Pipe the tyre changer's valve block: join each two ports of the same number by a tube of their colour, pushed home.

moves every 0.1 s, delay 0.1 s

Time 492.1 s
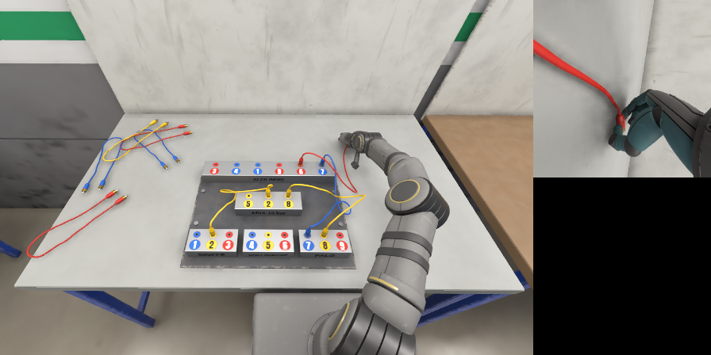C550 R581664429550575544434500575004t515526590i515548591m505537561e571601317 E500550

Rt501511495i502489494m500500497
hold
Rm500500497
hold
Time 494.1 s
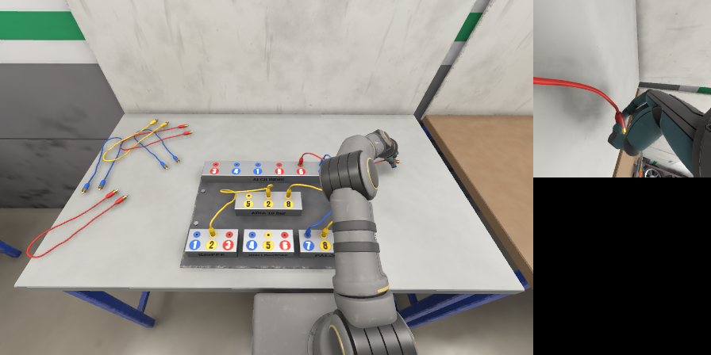C550 R611655395562575478534500594003t516527590i515548592m506538553e535586321 E500550

R500500459499537499500
R496501459499537500500
R494501458499537500500
R491503458499538500500
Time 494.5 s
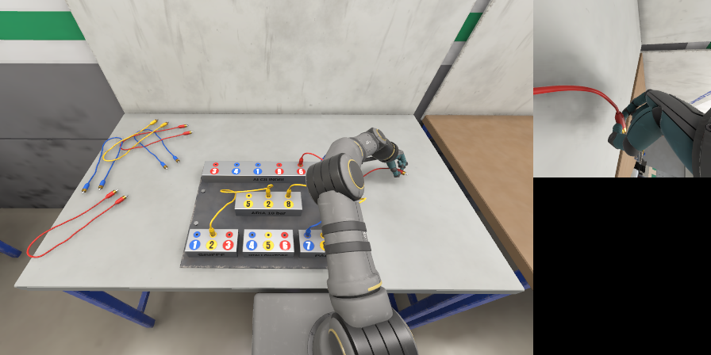C550 R611655382549575455568500574003t516527590i515548592m506538553e530589322 E500550

R489504457499538500500
R486506458499537500500e497513504
R484507458499537500500
R480509457499537500500
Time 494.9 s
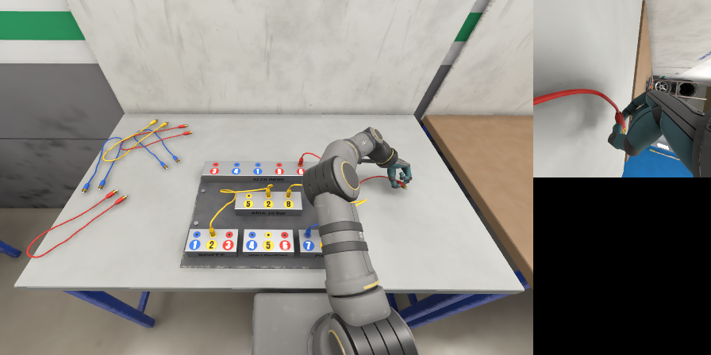C550 R607656367525575438593500537003t516527590i515548592m506538553e528593324 E500550

R477511457499537500500
R475512454500537500500
R475513451500536500500
R477512449500533500500t499510495i502489493
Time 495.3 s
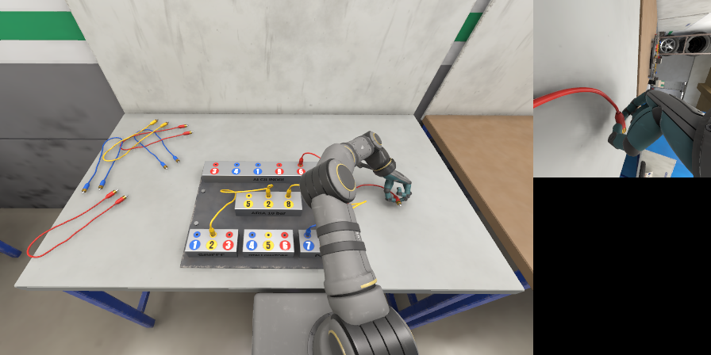C550 R599659354503575434600500504003t516527590i515548592m506538553e528595324 E500550

R481511450499528501500
R485509456499520501500
R489507464
R493504476
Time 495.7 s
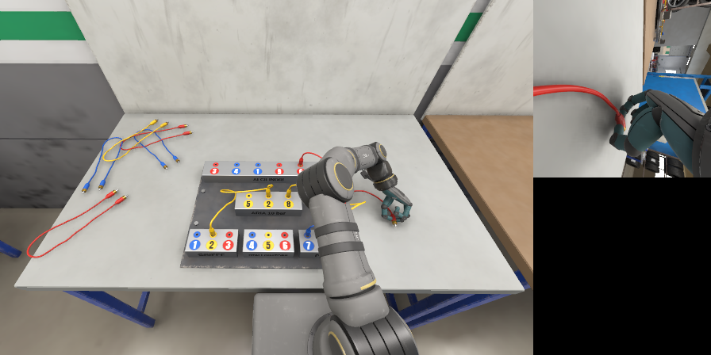C550 R593663340484575436597500475003t514528589i519548592m506538553e526593323 E500550

Rt502506498i498492495
Rt503508498i499491495
Rt503509497i499490494
Rt502506498i500493496
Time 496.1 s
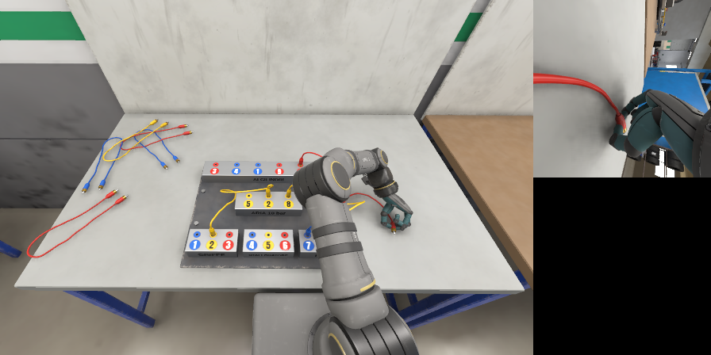C550 R591663335482575436596500472003t515527590i518547591m506538553e524591322 E500550

Rt502508497i498493496
Rt502509496i496492495
Rt502507497i499493496
Rt501506498i500495497
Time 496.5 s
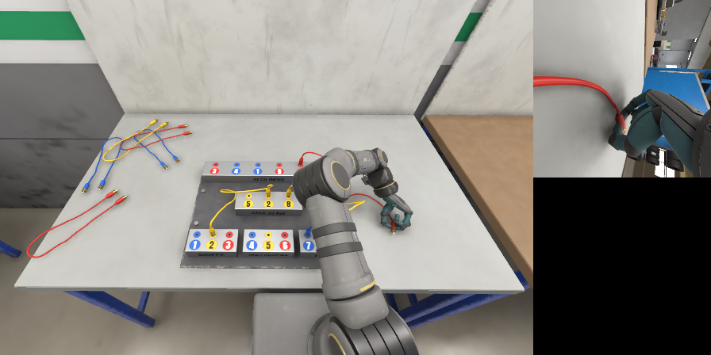C550 R591663335482575436596500473004t515526590i515547591m506538553e524591322 E500550

Rt501507497i501494496
Rt501509497i501492496
Rt501505498i501495498
Rt500501500i500499500
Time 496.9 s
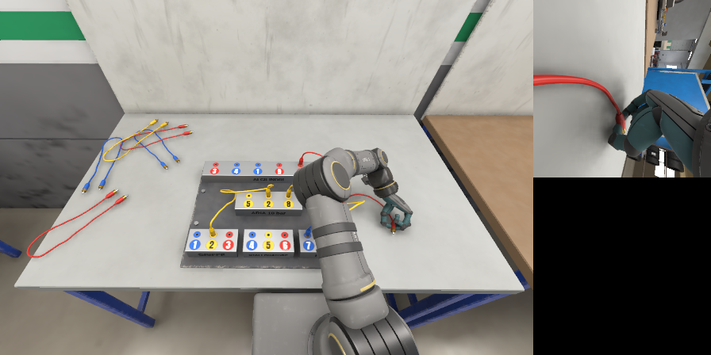C550 R591663335482574436596500473004t515526590i515548591m506538553e524591322 E500550

Rt500499500i500501500
Rt500498500i500502500
Rt500497500i500502499
Rt500497500i500502499
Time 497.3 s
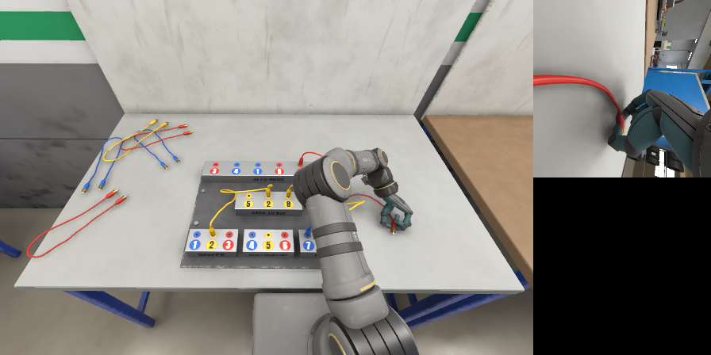C550 R591663335482574436596500473006t515525590i515549592m506538553e524591322 E500550

Rt499491500i498510499m500499503
Rt498489501i498511500m500499506
Rt498489501m500498506
Rt499498500m500500506
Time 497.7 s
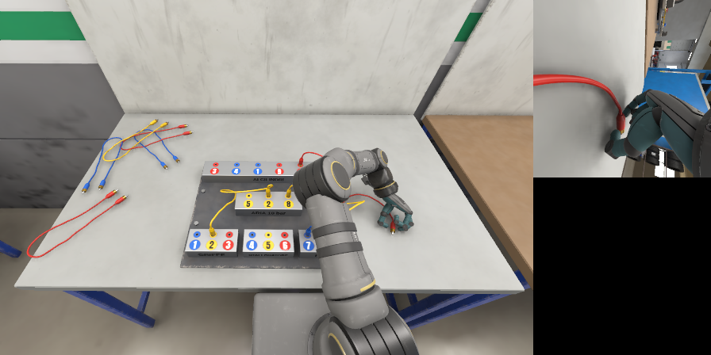C550 R591664335482574436596500473019t514516591i514559591m506537557e524591322 E500550

R500495500t500502499i500501500m500500504
R500485500t500505499
R501470500t500503500m500500502
R501452500
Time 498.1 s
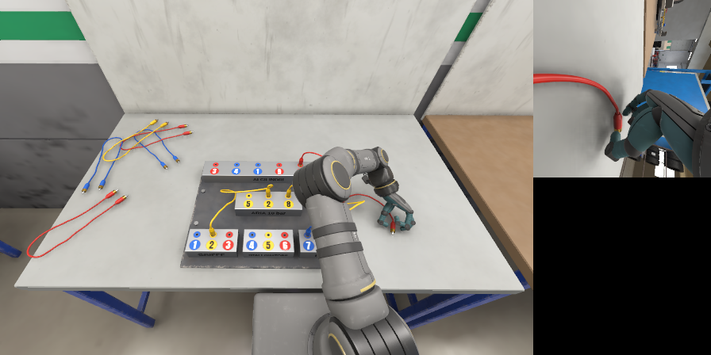C550 R591661335482574436596500473020t513516590i514561591m506536561e524590322 E500550

R501438500
R500430500
R500427499e497471482
R500425499e498474483
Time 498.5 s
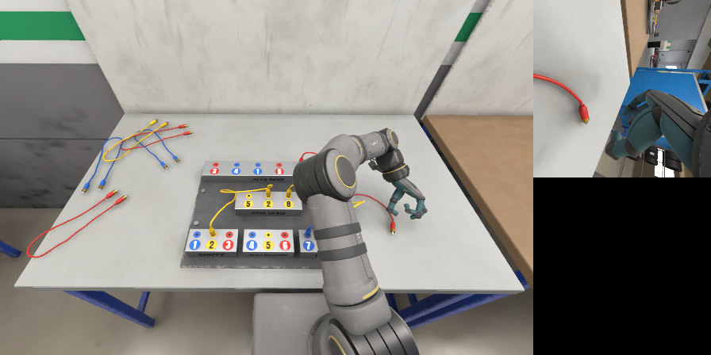C550 R591643336482575436596500473019t513517591i514561591m506536562e523582318 E500550

R501427499
R500432499
R500445500
R500465500
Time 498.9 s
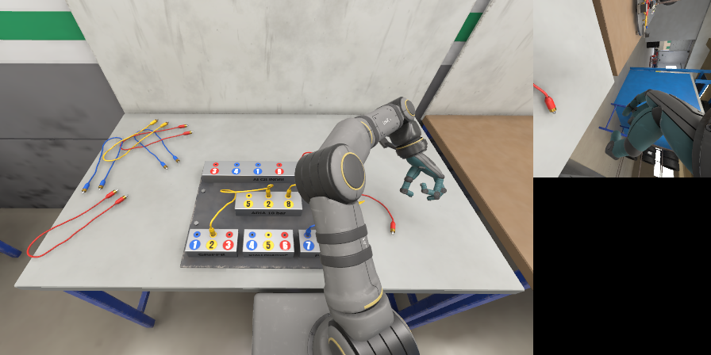C550 R591621335482575436596500473019t513517591i514561591m506536562e523574313 E500550

hold
R501494500
R501498500
hold
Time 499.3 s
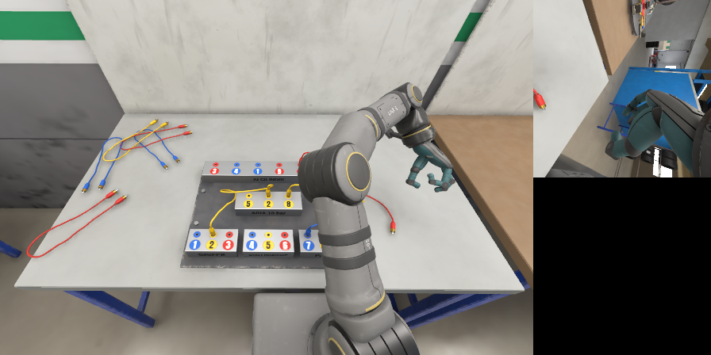C550 R591615335482575436596500473019t513517591i514561591m506536562e523572311 E500550

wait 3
R501500500
hold
hold
B499497500
B497488500
B493473500
B488458499
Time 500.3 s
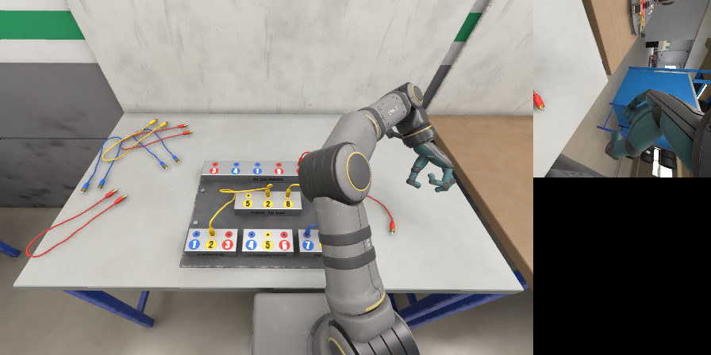C550 R592615335482574436596500473019t513517591i514561591m506536562e525572311 E500550

B485447499
B484442499
B484442499
B485447499
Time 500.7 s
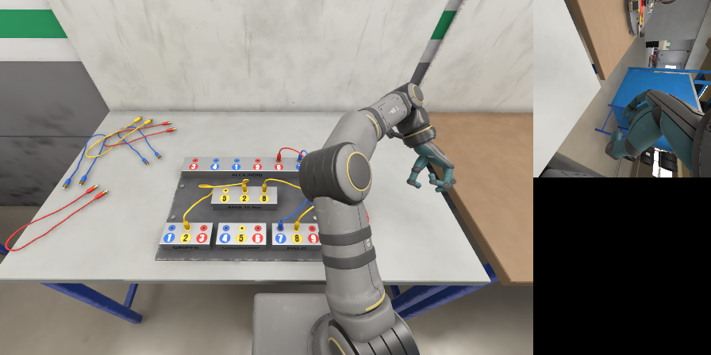C550 R592615335482574436596500473019t513517591i514561591m506536562e524572311 E500550

B488456499
B492470499
B496485500
B498490500
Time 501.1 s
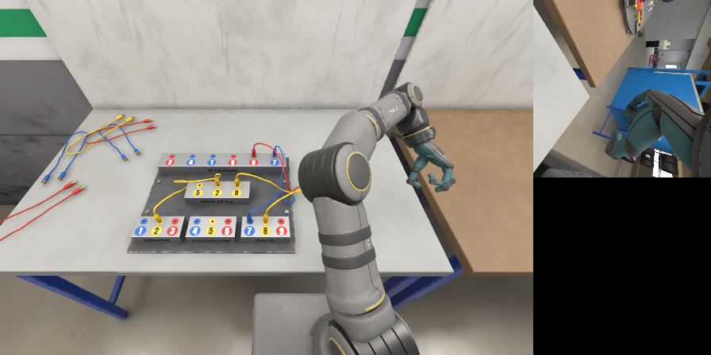C550 R591615335481574436596500473019t513517591i514561591m506536562e522572311 E500550

B499482500
B499467500
R505501500 B499453501
B498443501
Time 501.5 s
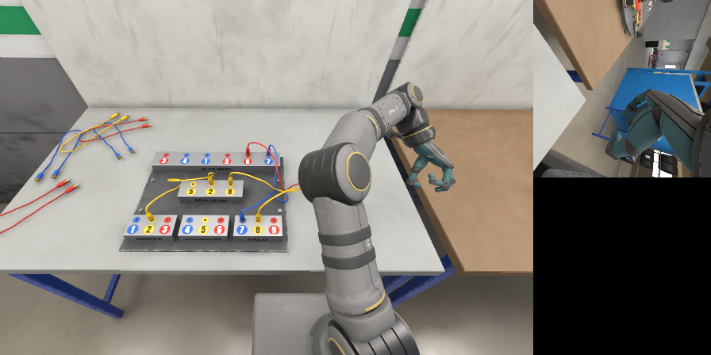C550 R592615335482574436596500473019t513517591i514561591m506536562e525572311 E500550

B497438501
B497439500
B498445500
B498455500
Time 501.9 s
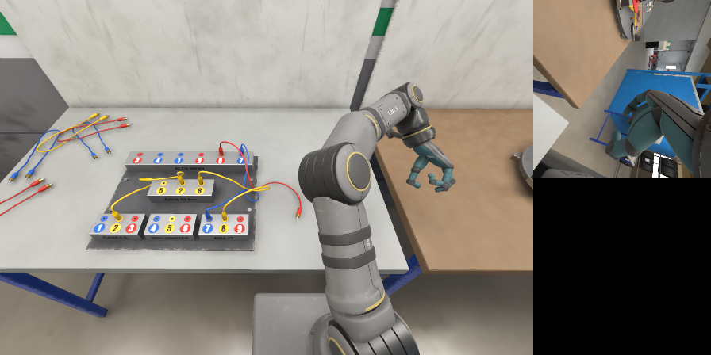C550 R591615335482574436596500473019t513517591i514561591m506536562e523572311 E500550

B499469500
B499485500
hold
hold
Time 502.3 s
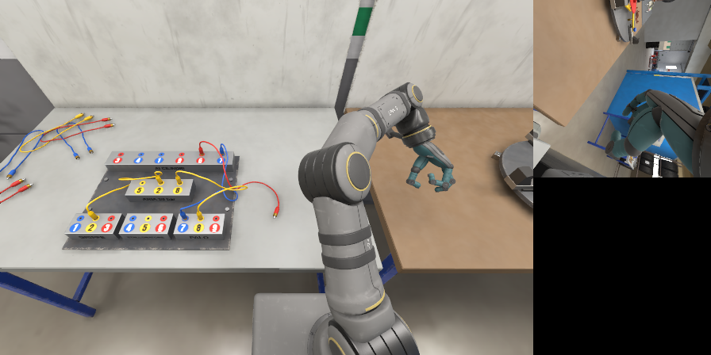C550 R591615335481574436596500473019t513517591i514561591m506536562e522572311 E500550

hold
hold
hold
R499501501500499502500
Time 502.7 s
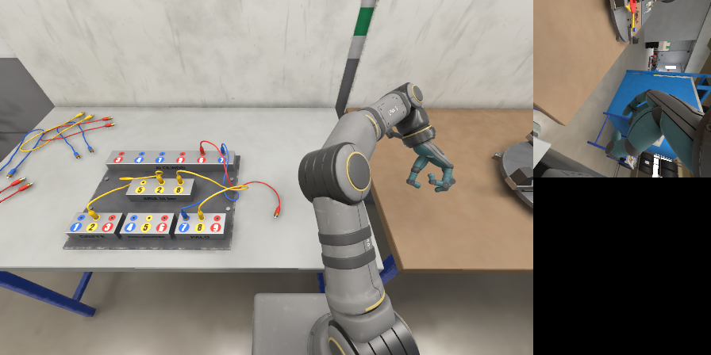C550 R591615335482574436596500473019t513517591i514561591m506536562e524572311 E500550

R496505502499497506500
R490511504499492513500
R482518507498486523500e501497498
R473524511498480532500e501496497
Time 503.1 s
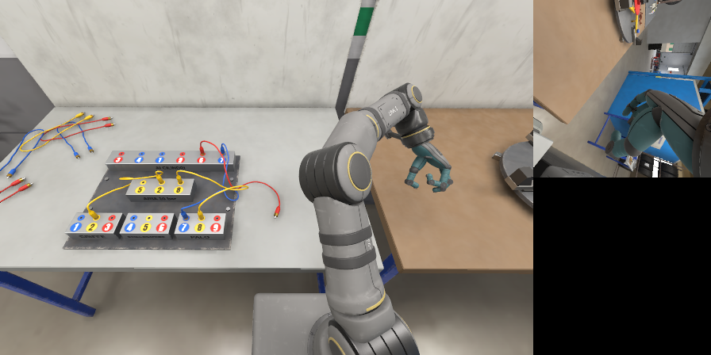C550 R590616336480573435597505475019t513517591i514561591m506536562e524572311 E500550

R464530514498473541500e502496497
R455532517500466549500e503494495
R447533518502459555500e504492494
R438530519504453560500e504491493
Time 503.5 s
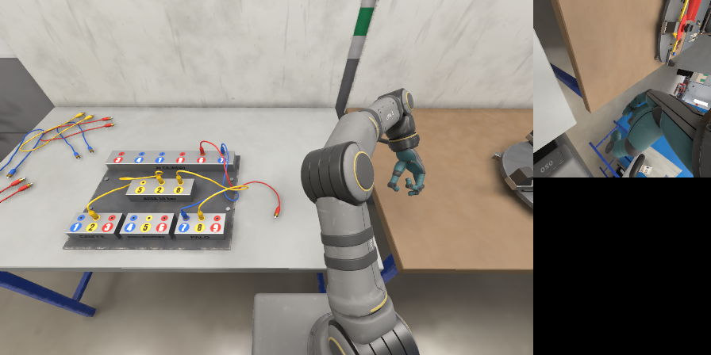C550 R580624339471562427591541499019t513517591i514561591m506536562e524570310 E500550

R431527520508447562500e505490492
R426522521512443562500e505490491
R422516521518440562500e505489490
R421510520522440560500e504489490
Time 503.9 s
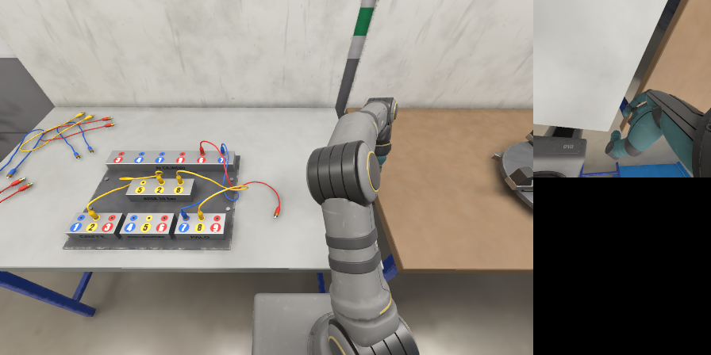C550 R561633345478549416538584539019t513517591i514561591m506536562e525568308 E500550

R421504519527441557500e504489490
R423499517530444553500e504490489
R426494516532449548500e504490489
R431491513532455543500e503491490
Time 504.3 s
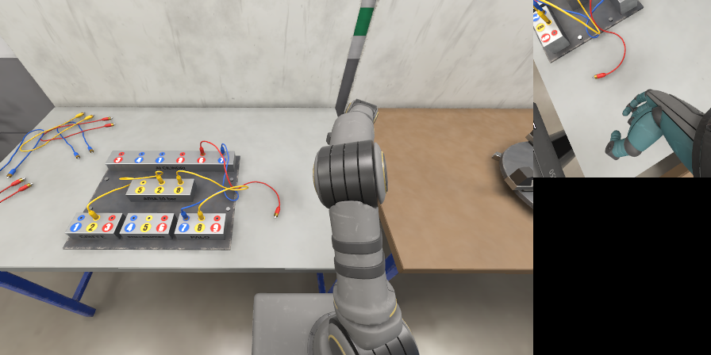C550 R537636351497563422455569557019t513517591i514561591m506536562e527564305 E500550

R438488512531461537500e503492491
R447487510529468531500e502493492
R457487507525475525500
R468489505519482519500
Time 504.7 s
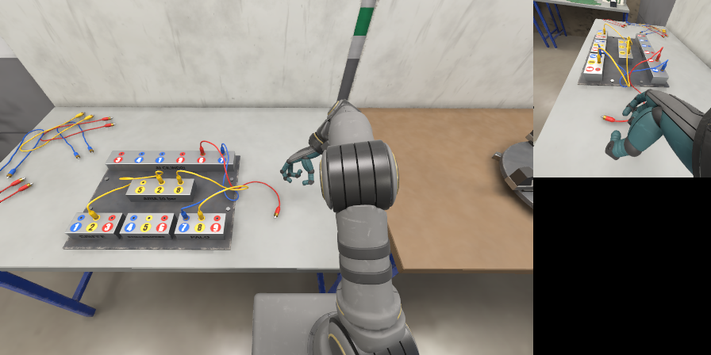C550 R517634356497584446412523541019t513517591i514561591m506536562e527562302 E500550

R479492503513488513500
R489496502
hold
hold
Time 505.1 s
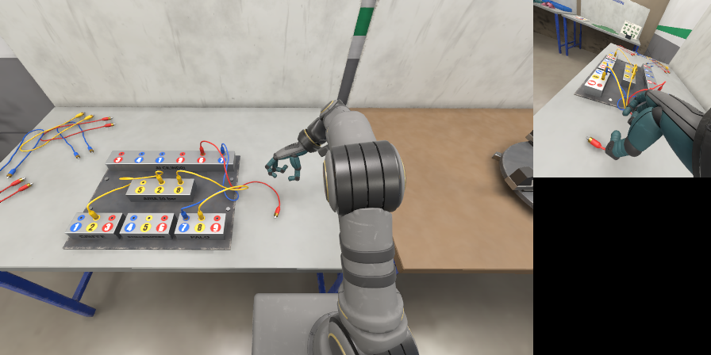C550 R508631358490591460404501528019t513517591i514561591m506536562e528561300 E500550

hold
hold
R501512503498500500500
R502524506495500501500
R503532509489500503500
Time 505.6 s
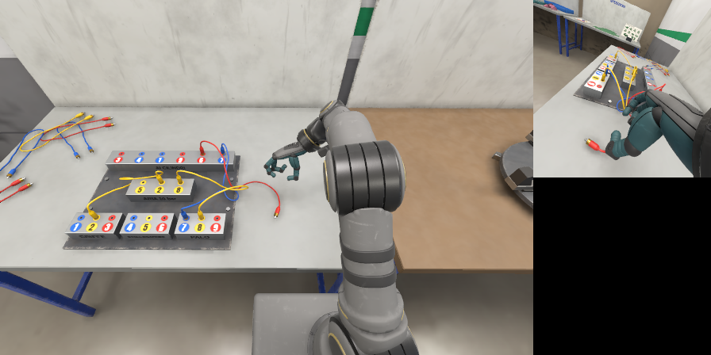C550 R508631358489591461404500527019t513517591i514561591m506536562e528561301 E500550

R503533510483500505500
R503532509479500506500
R503531507477500506500
R503532505477500506500
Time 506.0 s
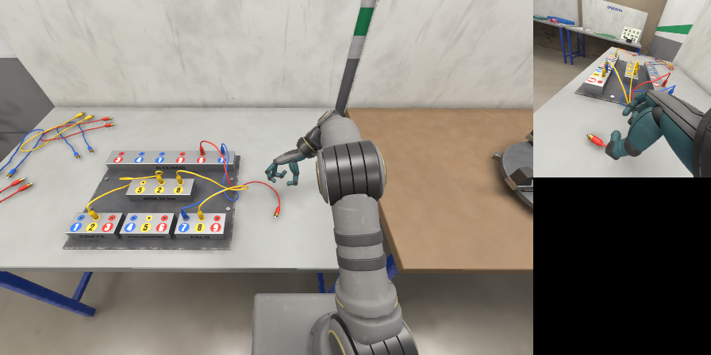C550 R509641361486584448404500527019t513517591i514561591m506536562e528570311 E500550

R502534502479500506500
R500534497485501505500
R499531493
R499521493
